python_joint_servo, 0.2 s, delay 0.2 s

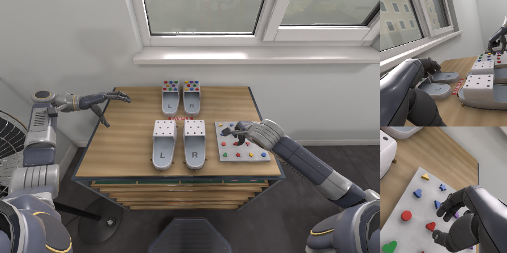R joints 66 53 -95 114 24 -77 53, 468 -210 68, 1 0 -100, 100 -10 1, 22, tips 15 28 124, 24 66 125, 6 65 125, -10 40 66, -22 39 60. L joints 48 58 -38 42 105 -99 -66, 543 297 156, -8 -65 -76, -52 68 -52, 96, tips 15 23 117, 21 -116 118, 4 -117 119, -12 -117 115, -28 -114 95. Torso joints 542. Base. Head 0 52. Camera 109 0 622, 61 0 -79, 0 -100 0
right.servo_j([1.153, 0.919, -1.665, 1.998, 0.411, -1.346, 0.923])
right.gripper.move(0.022)
right.move_thumb(0.015, 0.028, 0.124)
right.move_index(0.024, 0.066, 0.125)
right.move_middle(0.006, 0.065, 0.125)
right.move_ring(-0.010, 0.040, 0.066)
right.move_little(-0.022, 0.039, 0.060)
left.servo_j([0.846, 1.009, -0.666, 0.740, 1.835, -1.732, -1.145])
left.gripper.move(0.096)
left.move_thumb(0.015, 0.023, 0.117)
left.move_index(0.021, -0.116, 0.118)
left.move_middle(0.004, -0.117, 0.119)
left.move_ring(-0.012, -0.117, 0.115)
left.move_little(-0.028, -0.114, 0.095)
torso.move(0.542)
base.move(0.000, 0.000, 0.000)
head.move(-0.003, 0.906)

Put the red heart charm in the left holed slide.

right.servo_j([1.168, 0.897, -1.690, 1.984, 0.386, -1.321, 0.918])
right.move_thumb(0.015, 0.029, 0.124)
right.move_little(-0.021, 0.039, 0.060)
left.move_index(0.021, -0.117, 0.117)
